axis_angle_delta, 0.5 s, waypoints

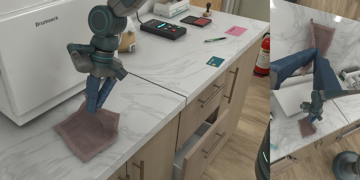R 667 88 77, 16 25 -95, 54 79 30, 0. Camera 390 641 557, 22 -79 -57, -96 -26 0

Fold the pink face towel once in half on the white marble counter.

position: 4.0 6.2 -3.3; rotation: 0.18 -0.49 -0.86 1.2
